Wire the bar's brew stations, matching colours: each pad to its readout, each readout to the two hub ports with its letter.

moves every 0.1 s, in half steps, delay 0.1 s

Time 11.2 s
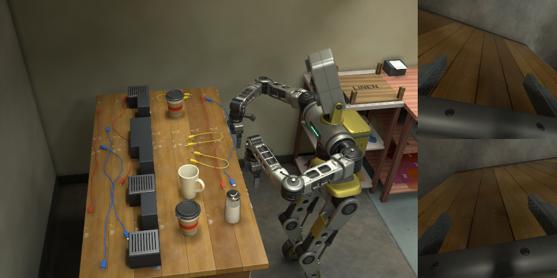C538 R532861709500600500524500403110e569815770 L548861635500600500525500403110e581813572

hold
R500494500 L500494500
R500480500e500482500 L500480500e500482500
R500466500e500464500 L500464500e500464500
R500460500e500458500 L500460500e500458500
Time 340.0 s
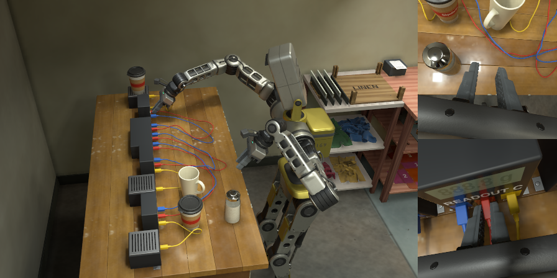C538 R428820714436576491486501599010e526775754 L526781569443582501502500600025e598778527

hold
R500500500
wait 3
R498500499500500500510
R500500500500500500509
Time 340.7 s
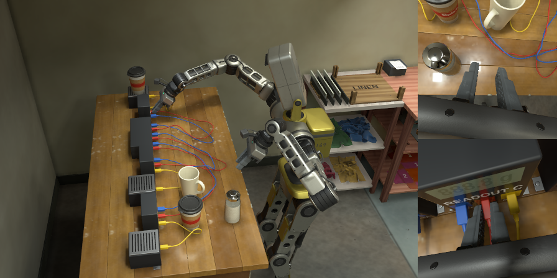C538 R428820714436576490486501599010e526775754 L526781569443582501502500600025e598778527

hold
R500496500
R500488500499500502500
R509472504501500503500
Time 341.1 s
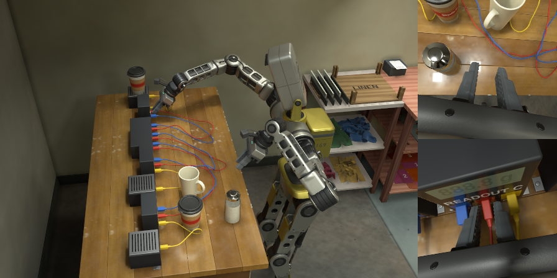C538 R428820714436576490486501599019e526775755 L526781569443582501502500600025e598778527

R524458511500502504514
R533444523498504506500
R533434538498506511531
R518426550499508513500
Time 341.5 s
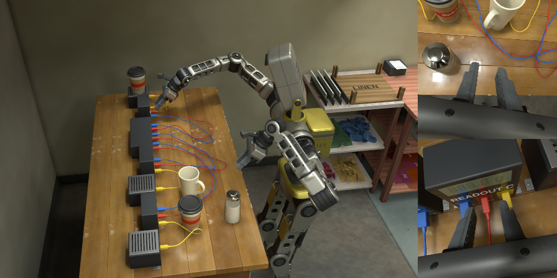C538 R434807719431572491489501599060e533773761 L526781569443582501502500600025e598778527

R501422558499510516528
R480422561500510519500
R462420563500510519518e505484496
R446422563500510519500
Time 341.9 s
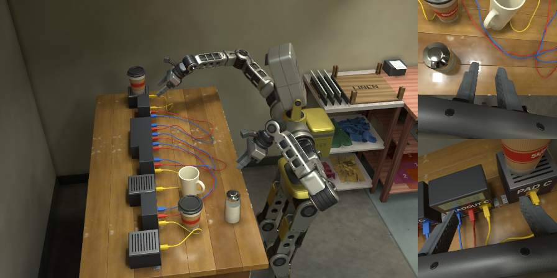C538 R432792730423564496495501600102e537771764 L526781569443582501502500600025e598779527

R432424558500512519505
R424436549500512519500
R421450537501510517500
R433468526500508514500
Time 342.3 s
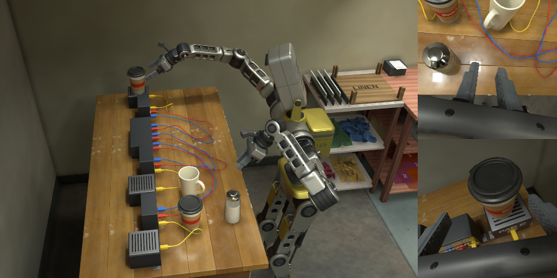C538 R417777742415553502503501600110e530769755 L526781569443582501502500600025e598779527

R453482515501506510500
R472492506501504506500
hold
R498500499501500503500
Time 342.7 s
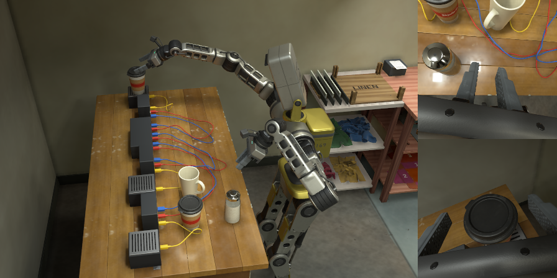C538 R408773745412548506507501600110e525769749 L526781569443582501502500600025e598779527

hold
hold
R496506500
R487514501
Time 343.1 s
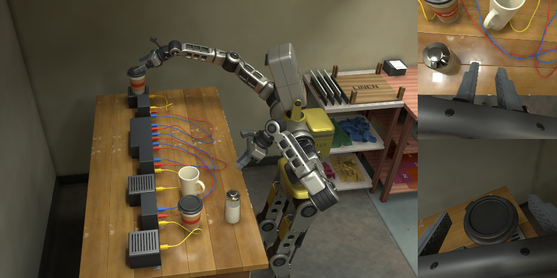C538 R408774745412547506507501600110e525769749 L526781569443582501502500600025e598779527

R474526500
R462538500
R465544499501500498500
R477544499
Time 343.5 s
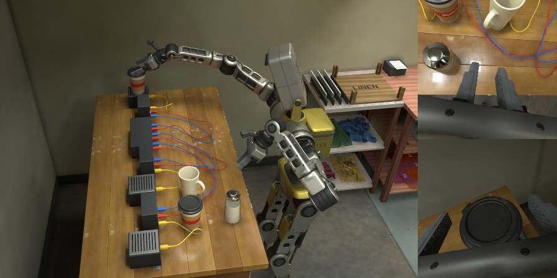C538 R402780745412547506507501600110e519773744 L526781569443582501502500600025e598779527

R488536500
R496524502
R499512502
R500504500
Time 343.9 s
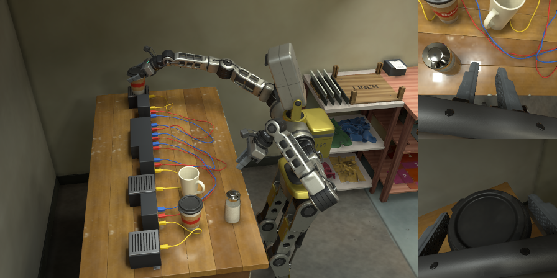C538 R400787746412547506507500600110e518776744 L526781569443582501502500600025e598779527

R501500498
R500500500500500500497
hold
R500500500500500500497
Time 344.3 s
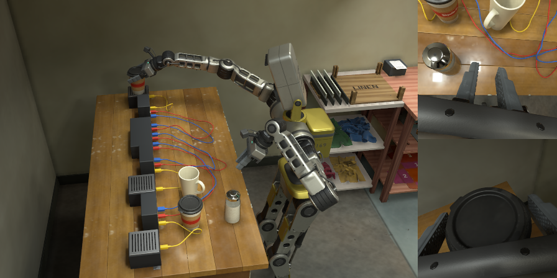C538 R399787745412547506507500600107e518776744 L526781569443582501502500600025e598779527

hold
R500500500500500500497
R500500500
R501500498500500500497
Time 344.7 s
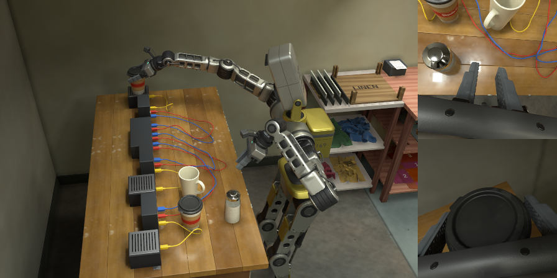C538 R399787745412547506507500600101e518776744 L526781569443582501502500600025e598779527

hold
R500500500500500500497
R499500502
hold
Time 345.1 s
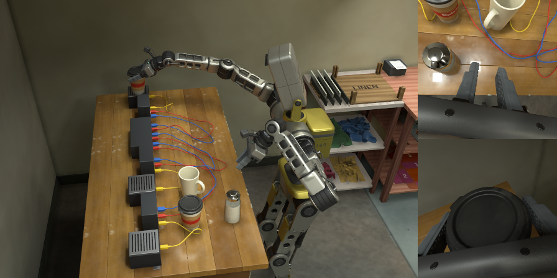C538 R400787745412547506507500600097e518776744 L526781569443582501502500600025e598779527

hold
R500498500
R500494500
R501488498
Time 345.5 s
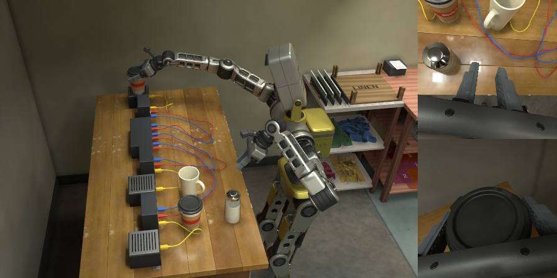C538 R399787745412547506507500600097e518776743 L526781569443582501502500600025e598779527

R504478498
R508466498
R519458493500498500500
R533454486
